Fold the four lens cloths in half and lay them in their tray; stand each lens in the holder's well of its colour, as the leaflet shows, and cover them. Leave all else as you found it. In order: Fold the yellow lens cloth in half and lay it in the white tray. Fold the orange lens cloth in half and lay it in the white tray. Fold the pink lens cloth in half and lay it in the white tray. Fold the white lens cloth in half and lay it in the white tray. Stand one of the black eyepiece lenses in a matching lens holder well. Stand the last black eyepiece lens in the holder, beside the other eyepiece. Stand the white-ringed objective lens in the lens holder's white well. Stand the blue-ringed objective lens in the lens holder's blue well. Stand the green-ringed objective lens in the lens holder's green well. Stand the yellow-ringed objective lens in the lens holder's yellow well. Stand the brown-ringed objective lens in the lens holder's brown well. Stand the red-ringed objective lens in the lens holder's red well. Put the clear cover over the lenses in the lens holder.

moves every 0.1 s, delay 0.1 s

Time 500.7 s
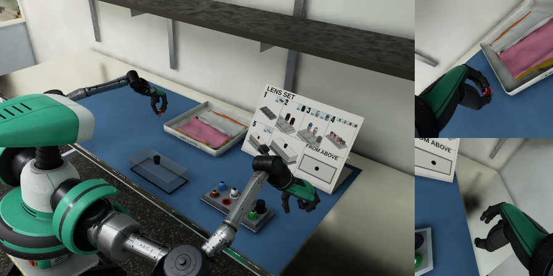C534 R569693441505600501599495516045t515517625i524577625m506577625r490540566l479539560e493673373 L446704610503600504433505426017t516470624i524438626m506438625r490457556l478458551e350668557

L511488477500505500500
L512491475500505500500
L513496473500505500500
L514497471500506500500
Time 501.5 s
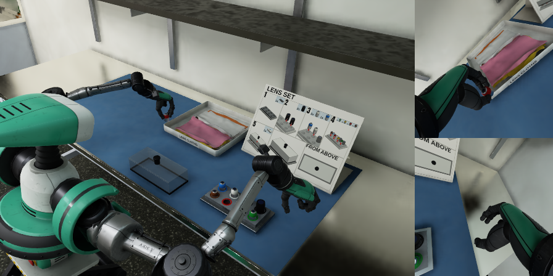C534 R569693441505600500599495516045t515517625i524577625m506577625r490540566l479539560e493672373 L457700588504600503422504438017t516470624i524438626m506438625r490457556l478458551e353665557

L524499453500510500500
L525498451500510500500
L526499449499511500500
L526499449499511500500
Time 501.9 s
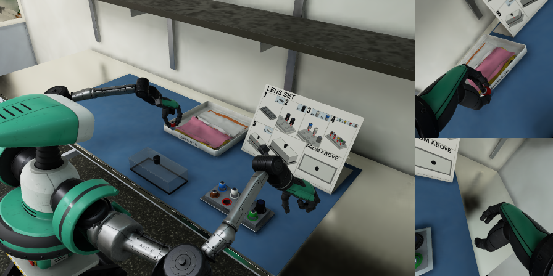C534 R569693441505600500599495516045t515517625i524577625m506577625r490540566l479539560e493673373 L467700569503600503414504449016t515470624i524439626m506438625r490457556l478458551e360664556

L526499449500511500500e524496494
L526499450500511500500e526494492
L525499452500510500500
L525499454499510499500
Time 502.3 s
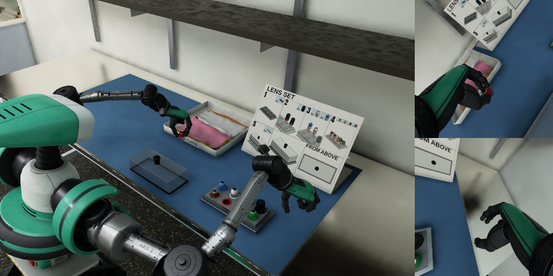C534 R569693441505600501599495516045t515517625i524577625m506577625r490540566l479539560e493672373 L479700546503600502407504464016t515470624i524439626m506438625r490457556l478458551e370662553

L524500455499509499500
L525500455500510500500
L526499454500510500500e528497485
L526500453500510500500e529498483
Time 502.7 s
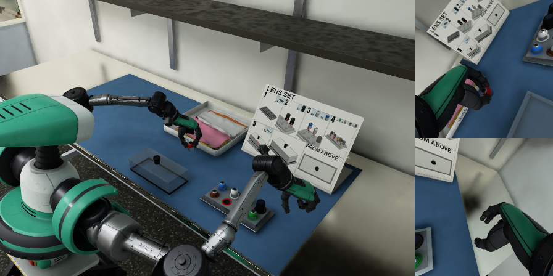C534 R569693441505600500599495516045t515517625i524577625m506577625r490540566l479539560e493672373 L489700528503600501403503478016t515470624i524439626m506438625r490457556l478458551e382662548

L526499453500510499500e530499481
L526500453500511499500e530501479
L526500454500511499500e531500476
L525500456499510500500t502488497e528501475
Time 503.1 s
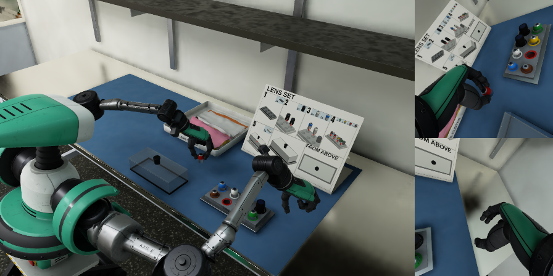C534 R569693441505600501599495516045t515517625i524577625m506577625r490540566l479539560e493672373 L499700509504600501400504492016t514470624i524439626m506438625r490457556l478458551e394662539

L523501459499509500500
L522500461500508499500
L520501465500507499500
L518500468500506499500
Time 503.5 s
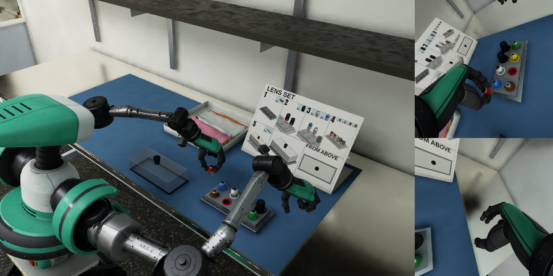C534 R569693441505600500599495516045t515517625i524577625m506577625r490540566l479539560e493672373 L508701493504600500400504504016t515470624i524439626m506438625r490457556l478458551e404663529

L516501474500505500500
L513501477500504500500
L510501483
L508501486500502499500
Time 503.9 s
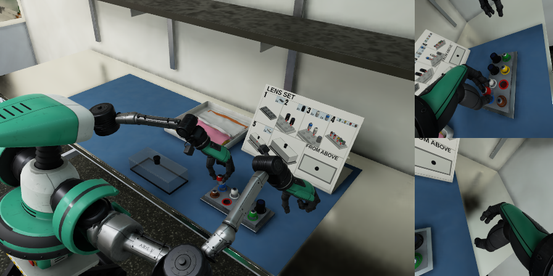C534 R569693441505600500599495516045t515517625i524577625m506577625r490540566l479539560e493672373 L514701484503600500400503509016t515470624i524439626m506438625r490457556l478458551e410665520

L506502490
L505504492
L504505494
L504506494
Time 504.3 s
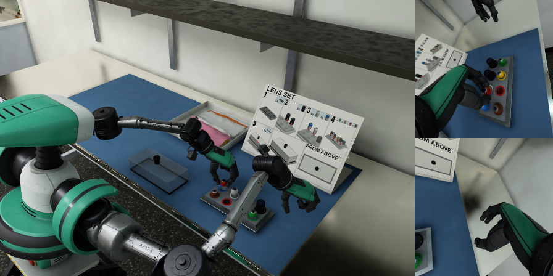C534 R569693441505600501599495516045t515517625i524577625m506577625r490540566l479539560e493672373 L516703480504600500401504511016t515470624i524439626m506438625r490457556l478458551e412666516

L503507495
L503508495
L502508496
L502509497e500500498
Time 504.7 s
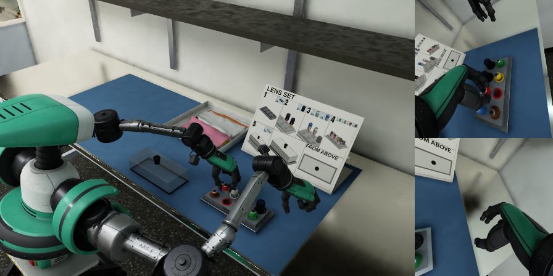C534 R569693441505600501599495516045t515517625i524577625m506577625r490540566l479539560e493672373 L518706478504600500401504511016t515470624i524439626m506438625r490457556l478458551e413667514

L501508498
L501507498
L501507498
L501507498
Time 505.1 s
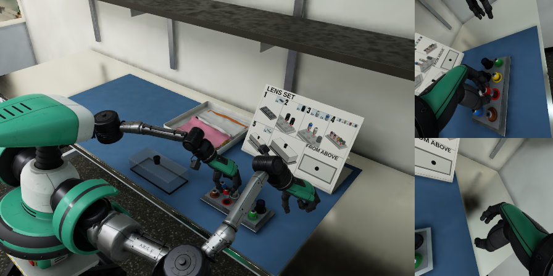C534 R569693441505600501599495516045t515517625i524577625m506577625r490540566l479539560e493672373 L518709478504600500401504511016t515470624i524439626m506438625r490457556l478458551e414668514

L500506499
L500505500
hold
hold
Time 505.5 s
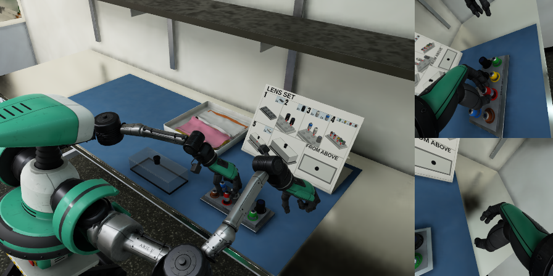C534 R569693441505600501599495516045t515517625i524577625m506577625r490540566l479539560e493673373 L519712477504600500401504511016t515470624i524439626m506438625r490457556l478458551e414669514

L499499499
hold
hold
L500502501
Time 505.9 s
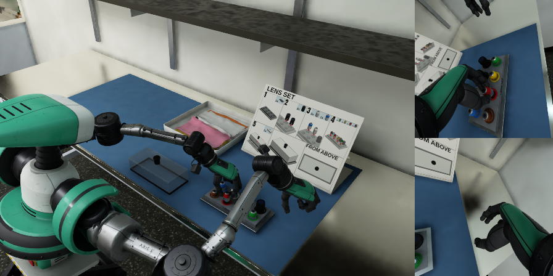C534 R569693441505600501599495516045t515517625i524577625m506577625r490540566l479539560e493672373 L519712477504600500401504511016t515470624i524439626m506438625r490457556l478458551e414669514

L500504501
L499506501
L499505500
L499505500
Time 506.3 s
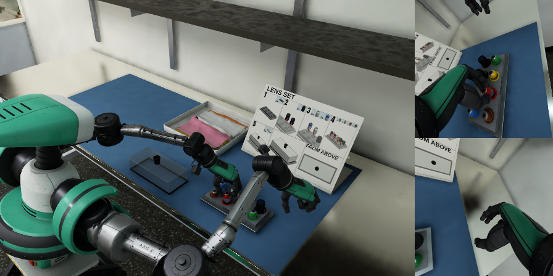C534 R569693441505600501599495516045t515517625i524577625m506577625r490540566l479539560e493673373 L518714478504600500401504511016t515470624i524439626m506438625r490457556l478458551e414670514

L500505500
L500506500
L500506500
L500505499
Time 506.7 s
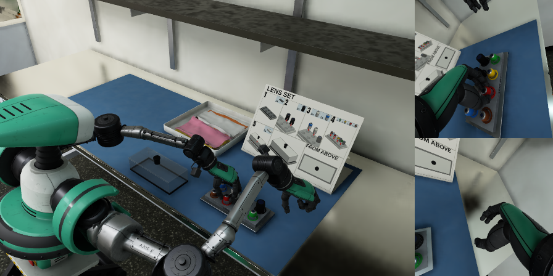C534 R569693441505600501599495516045t515517625i524577625m506577625r490540566l479539560e493673373 L519716477504600500401504511016t515470624i524439626m506438625r490457556l478458551e414671514

L499504500
L499503500
L500503500
hold
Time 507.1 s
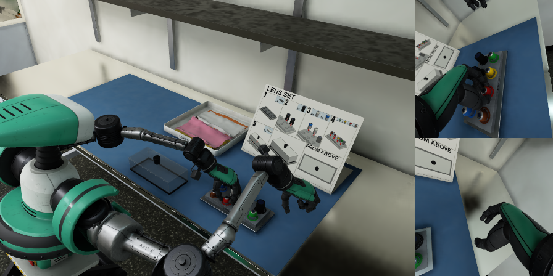C534 R569693441505600501599495516045t515517625i524577625m506577625r490540566l479539560e493672373 L518718478504600500401504511016t515470624i524439626m506438625r490457556l478458551e414672514

hold
hold
Lt503488497i498508498m501505499
Lt502491498i499506499m501504499
L499499500t501497499i500502499m500501499
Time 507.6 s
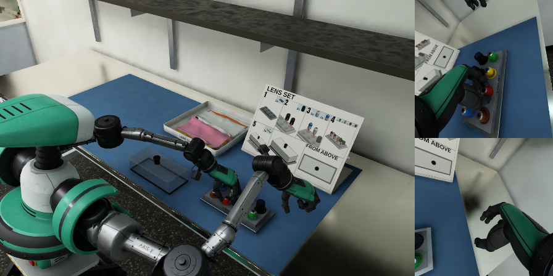C534 R569693441505600501599495516045t515517625i524577625m506577625r490540566l479539560e493672373 L519718477504600500401504511017t515470624i524438626m506438626r490457556l478458551e414672514

L499498500t499500500i500500499m499500500
Lt500501500i500499500m499499500
L500498500t500501500i500498500m500498500
Lt500502500i500498500
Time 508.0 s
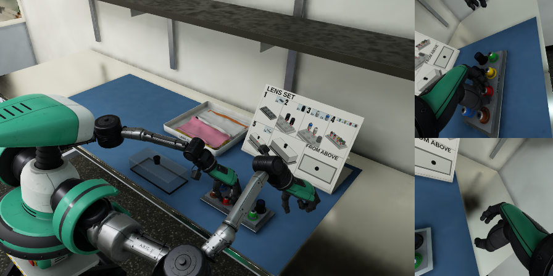C534 R569693441505600501599495516045t515517625i524577625m506577625r490540566l479539560e493673373 L519718477504600500401504511020t515472625i524437626m506436625r490457556l478458551e414672514

Lt500505500i500494500m500495500r500500501l500500501
Lt500504500m500496500r500502504l501502503
Lt500502500r500501503l501503504
Lr500502506l500501504
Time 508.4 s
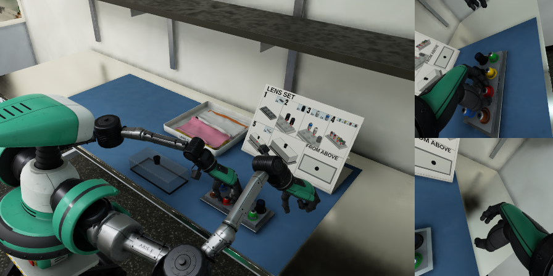C534 R569693441505600501599495516045t515517625i524577625m506577625r490540566l479539560e493672373 L519717477504600500401504511029t515476625i524431626m506432625r490459558l478459553e414672514

Ll500500503
Lr500500504l500500503
Lr500500502
Lr500500502l500500502
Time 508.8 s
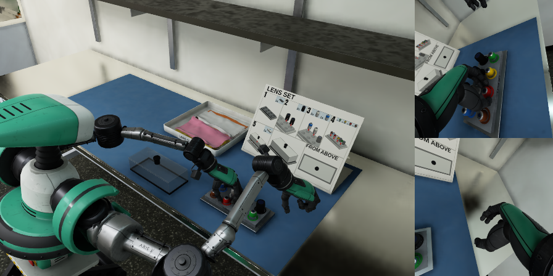C534 R569693441505600501599495516045t515517625i524577625m506577625r490540566l479539560e493672373 L519717477504600500401504511029t515476625i524431626m506432625r490460564l478460558e414672514

Lr500500502
hold
L500498500l501501501
L500497500
L500496500
L499496500
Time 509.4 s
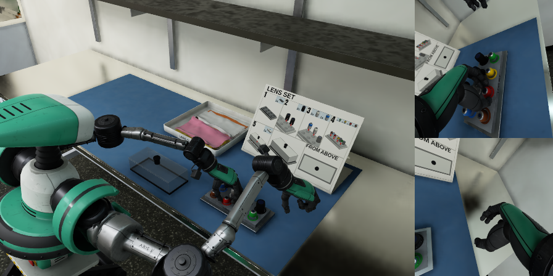C534 R569693441505600501599495516045t515517625i524577625m506577625r490540566l479539560e493672373 L519717477504600500401504511029t515476625i524431626m506432625r490460566l479461560e414672514

L499495500
L500494500
L500493500
L500493500
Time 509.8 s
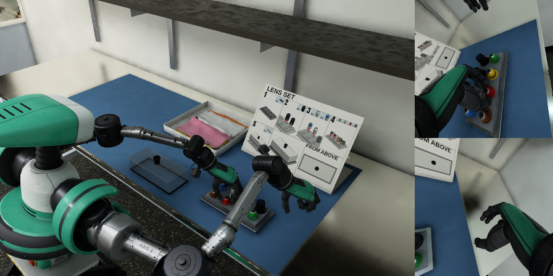C534 R569693441505600501599495516045t515517625i524577625m506577625r490540566l479539560e493672373 L519715477504600500401504511029t515476625i524431626m506432625r490460566l479461560e414671514

L500493500
L500493500
L499492500
L499492500
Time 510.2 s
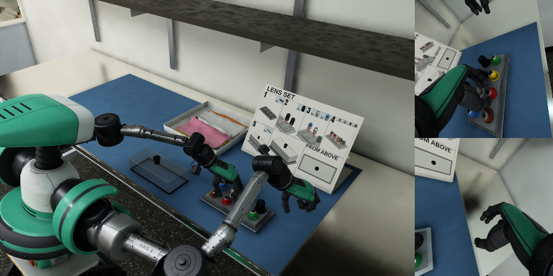C534 R569693441505600501599495516045t515517625i524577625m506577625r490540566l479539560e493673373 L519712477504600500401504511029t515476625i524431626m506432625r490460566l479461560e414669514

L500492500m501499500
L500491500
L500491500
L499490500
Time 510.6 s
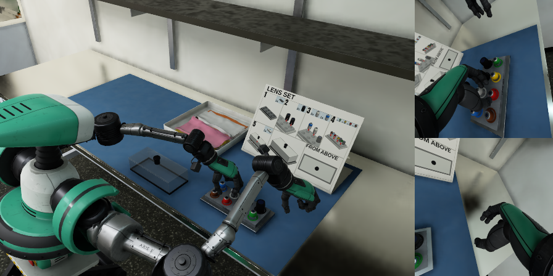C534 R569693441505600501599495516045t515517625i524577625m506577625r490540566l479539560e493672373 L519708477504600500401504511030t515476625i524431626m507431625r490460566l479461560e414668514

L499490500500499500500m500499500
L498489502
L496489505500499500500t500501500i499499500
L494488508500498500500e495490508
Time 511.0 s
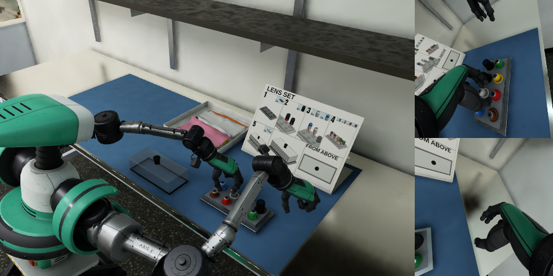C534 R569693441505600501599495516045t515517625i524577625m506577625r490540566l479539560e493672373 L518704478504600500401504510030t515476625i524431626m507430625r490460566l479461560e413666514

L492488511500497501500t500502500i500498500m500498500
L491488514500497501500
L489489515500497500500t501502500i500498500
L489490516500496500500
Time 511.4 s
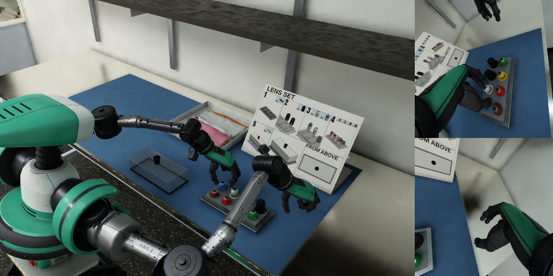C534 R569693441505600501599495516045t515517625i524577625m506577625r490540566l479539560e493673373 L515700483504600500400503506034t514478625i524429626m507428625r490460566l479461560e410663519

L487491518500496500500t500502500i500498500m500499500
L485493521500495500500
L482493525500494500500t500502500m500498500
L480494529500494501500e481494523
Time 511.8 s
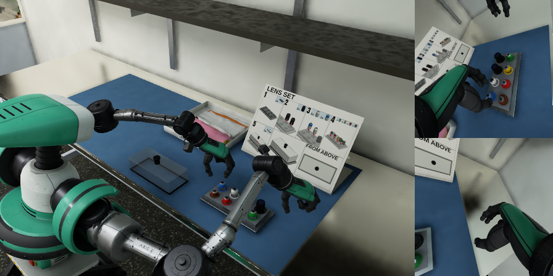C534 R569693441504600501599495516045t515517625i524577625m506577625r490540566l479539560e493673373 L510697490504600500400504499037t515479625i524427626m507427625r490460566l479461560e405661527

L477494532500493501500t500502500i500498500m500498500e476491525
L474495535500492501500
L472495538500491500500t500502500m500498500
L470494542500491500500
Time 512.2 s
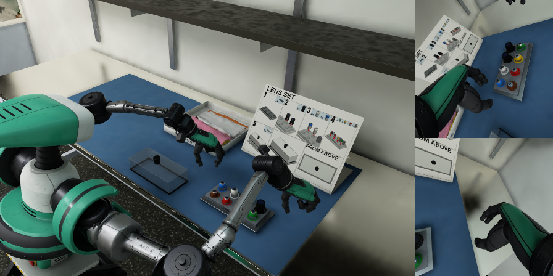C534 R569693441504600501599496516045t515517625i524577625m506577625r490540566l479539560e493673373 L500695503504600501401504489041t515481625i524425626m507425625r490460566l479461560e395659538

L468495543500490500500t500502500i500498500
L467495544500490501500e464496523
R495500503500499500500 L466496544500490501500m499498500
R487500509500498500500 L465495545500489501500t500501500
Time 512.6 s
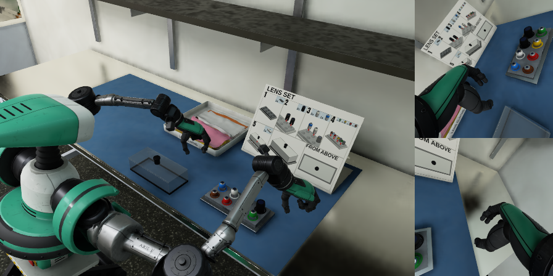C534 R569693441504600501599495516045t515517625i524577625m506577625r490540566l479539560e493673373 L487693521504600501403504476044t515483625i524423626m507424625r490460566l479461560e380658547

R478499516500497500500 L464497544500489501500t500502500i500499500m500498500
R472499520500496500500 L464496543500490501500e462500514
R468499523500495500500 L465497541501490501500i500498500m500499500e464499511
R465500525500495500500 L466496538501490501500e464500509
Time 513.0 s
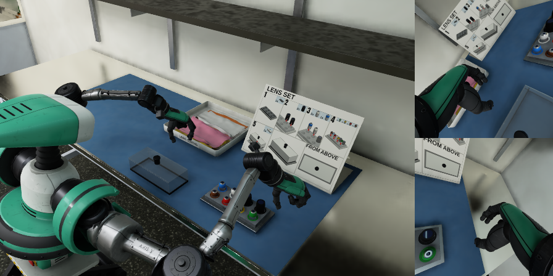C534 R560693448505600501598495520045t515517625i524577625m506577625r490540566l479539560e492672372 L473692539504600501408504462048t515485625i524422626m506422626r490460566l479461560e365658553

R463501528500495501500 L467498535500490501500t500501500m500499500e467501507
R461499531500494501500 L468495533500491500500
R458500532500494501500 L468497531500491500500t500502500i500499500m500499500
R455499532500493500500 L468496530500491501500
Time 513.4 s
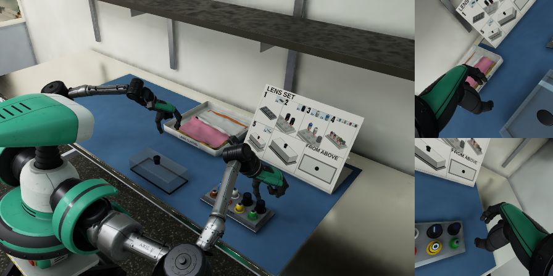C534 R545693459505600501596495528045t515517625i524577625m506577625r490540566l479539560e494672375 L460691552504600502414504450050t514486625i524421626m506421626r490460566l479461560e352659556

R454500532500493500500 L469497529500491501500i500498500m500499500
R454500533500493501500e509491518 L470497528500492501500e485502502
R454500534500494501500 L471497528500492501500t501501500m500499500e475500499
R454499534500494500500 L471497527500492500500m500499500
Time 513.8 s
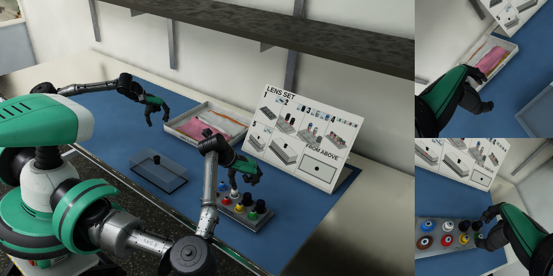C534 R524693474505600502593495537045t515517625i524577625m506577625r490540566l479539560e497669381 L446689566502600502421503438052t515487625i524419626m506420626r490460566l479461560e341661556

R453500534500493501500 L471497527500492500500t500501500m500499500
R453500533500493501500 L471498526500492501500t500501500m500499500
R454500532500494501500 L473497525500492501500t500501500i500499500m500499500
R456500531500494500500 L474497524500492501500
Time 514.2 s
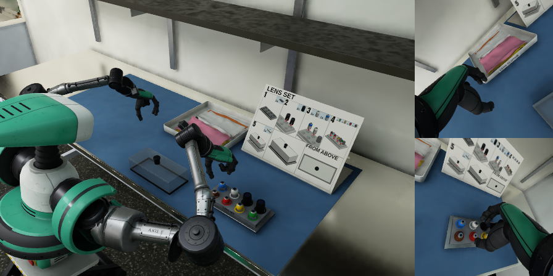C534 R506693488504600502589495545045t515517625i524577625m506577625r490540566l479539560e501665394 L435688576502600502429503430054t515488625i524419626m506418626r490460566l479461560e332662555

R457500530500494500500 L474498524500492500500t500501500m500499500
R458500528500494500500e504488538 L475498523499493500500
R460500527500495501500e502488537 L475498522499493501500t500501500i500499500m500499500e485501497
R463500525500495501500e499489536 L476497521500493501500e488499495
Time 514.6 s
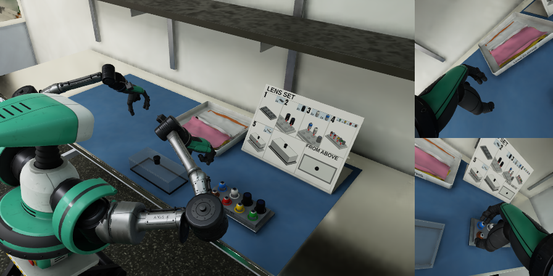C534 R489694499504600502585495552045t515517625i524577625m506577625r490540566l479539560e503661409 L424688586502600501436502423056t515489625i524418626m506418625r490460566l479461560e326663554

R465500524500495500500e497491536 L478497520500493501500t500501500m500499500
R466501522500496500500e496492534 L479498518500494500500
R468500520500496500500 L479498518500494500500
R471500519500497501500 L480498517500494500500
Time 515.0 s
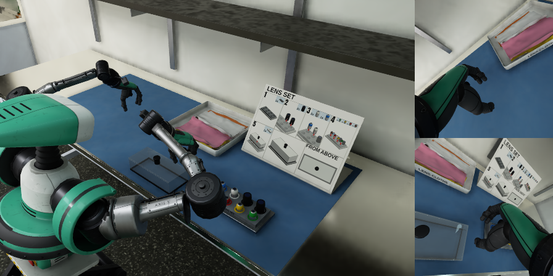C534 R475694508504600502582496557045t515517625i524577625m506577625r490540566l479539560e501658423 L416687593501600501443502418057t515489625i524417626m506417625r490460566l479461560e321664552

R473499517501497500500 L481498516500494501500t500501500i500499500
R475500515501497500500 L483498515500495501500
R477501513500497500500 L484499514500495501500
R480502511500498501500 L485499513500496500500
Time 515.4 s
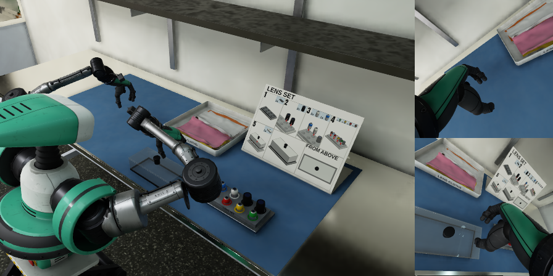C534 R466694514504600503580495560045t515517625i524577625m506577625r490540566l479539560e498656434 L409686599500600501449501414058t515490625i524417626m506417625r490460566l479461560e319665551

R482503510 L486499513500496500500m500499500
R484504509500498500500 L487499511500496500500
R486506508 L488499510500496500500
R488506506 L489499509499497500500
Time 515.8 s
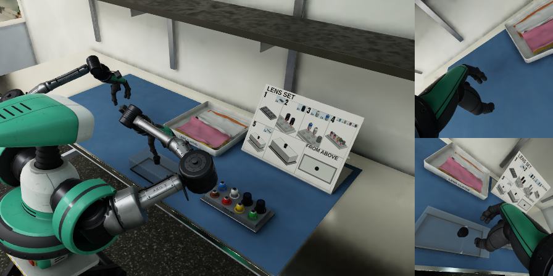C534 R459695518504600502578496562045t515517625i524577625m506577625r490540566l479539560e496655440 L404686604500600501454501411059t515490625i524417626m506416625r490460566l479461560e317665550

R489506505501499500500 L492499506499498501500
R491506504
R492505503
R494504502
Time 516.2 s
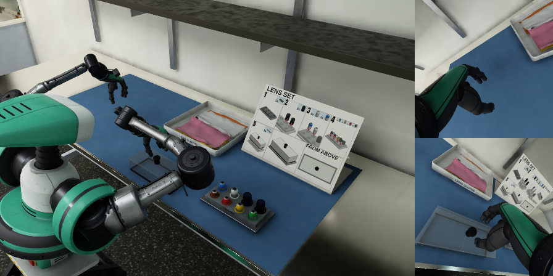C534 R455698520504600503578495563045t515517625i524577625m506577625r490540566l479539560e494656444 L401686606500600500456500410059t515490625i524417626m506416625r490460566l479461560e316666550

R496502502 L500500500
R498501501
hold
hold
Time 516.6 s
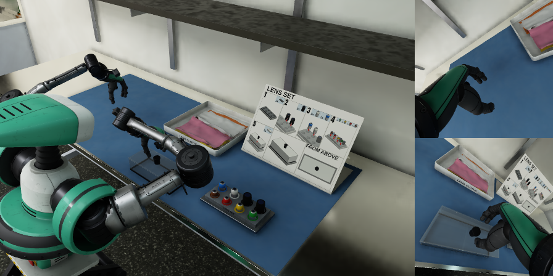C534 R453699521504600503578495563045t515517625i524577625m506577625r490540566l479539560e494656445 L401686606500600500456500410059t515490625i524417626m506416625r490460566l479461560e316666550

R500502499
R500504500t500502500i500499500m500499500
R500506500t500501500
R500507500t500502500i500498500m500497500
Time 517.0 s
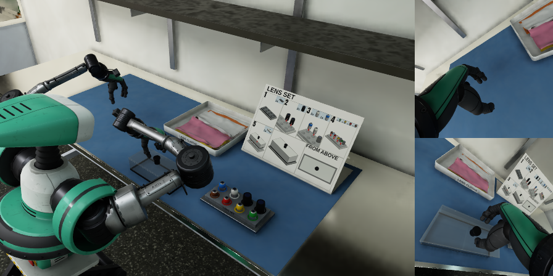C534 R453700521504600503578495563043t515518625i524576625m506576625r490540566l479539560e494657445 L401686606500600500456500410059t515490625i524417626m506416625r490460566l479461560e316666550

R500509499t500505499i500498499m500498499l500500499
R500510500t500502500i500498500m500498500l500499500
R500510500t500504500i500498500m500498500l500500499
R500509500t501508499i500496500m500496499r500500498l500500498
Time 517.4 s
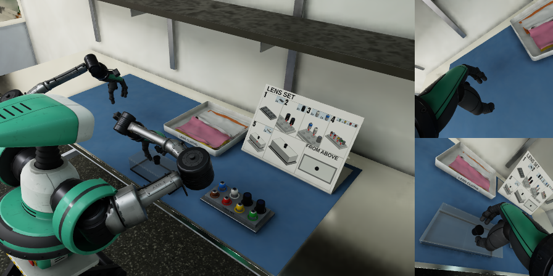C534 R453704521504600503578495563038t515521624i524574625m506574625r490540566l479539559e494658445 L401686606500600500456500410059t515490625i524417626m506416625r490460566l479461560e316666550

R500509499t500501500i500499500m500499500r500500501l500501500
R500508500r500500501l500500501
R500507500t499496501
R499505500t500498500
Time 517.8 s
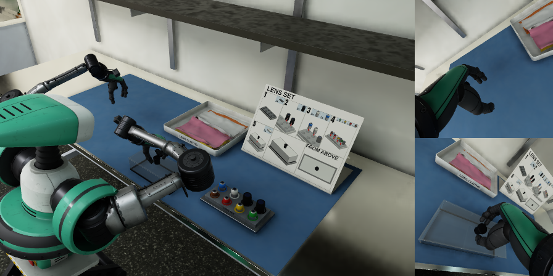C534 R453708521504600503578495563035t515522625i524573625m506572625r490540566l478539560e494660445 L401686606500600500456500410059t515490625i524417626m506416625r490460566l479461560e316666550

R499503499
hold
hold
Rt500503500i500498500m500498500
Ri500499500m500499500
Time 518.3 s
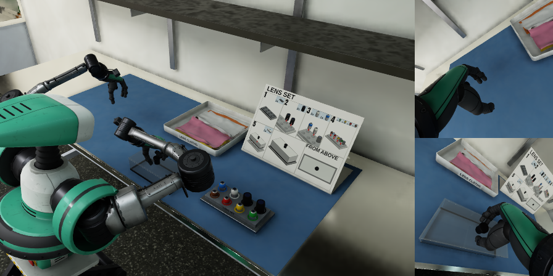C534 R453708521504600503578495563035t515522624i524572625m506572625r490540566l478539560e494660445 L401686606500600500456500410059t515490625i524417626m506416625r490460566l479461560e316666550

Rt500509498i499496499m500496499r500500498l501500499
Rt499500500i500500501m500500501r500500499l501500500
Rt500506499i500497500m500497499r500500499l500500499
Rt500497501i500500501m500499500r500500501l500500501
Rt500501500i500498499m500498499l500500501
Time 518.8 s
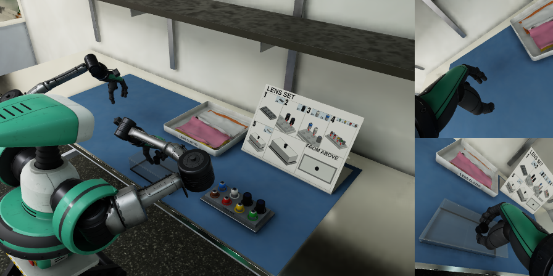C534 R453708521504600503578495563026t515527624i523569626m506569625r490540566l479539559e494660445 L401686606500600500456500410059t515490625i524417626m506416625r490460566l479461560e316666550

R500500500t501507498i500495499m500495499r500500498l500500499
Rt500503501i500495500m500496501r500500501l501500500
Rt500501501m500497501r500500501
Rt500495501i500497501m500497501r500500501l500500501
Ri500495500m500495500
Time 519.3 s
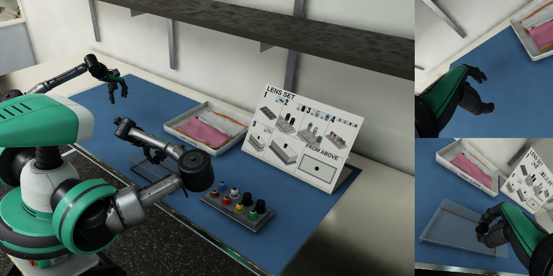C534 R453708521504600503578495563020t515529624i524564626m506564625r490540566l479539560e494660445 L401686606500600500456500410059t515490625i524417626m506416625r490460566l479461560e316666550

Ri500494500m500495500
Rt500502500i500498500m500499500
Rt500511498i499495498m500497498r500500499l500500499
Rt501519495i499492496m500493496r500500497l501500497
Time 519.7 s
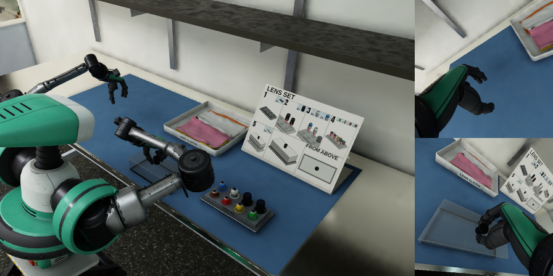C534 R453708521504600503578495563019t515528624i524561626m506561626r490540566l479539560e494660445 L401686606500600500456500410059t515490625i524417626m506416625r490460566l479461560e316666550

Rt502521493i498490496m499491496
Rr500500497l501501497
Rt501516495r500500497l501500497
Rt501512497i499492498m500494498r500500497l500500498
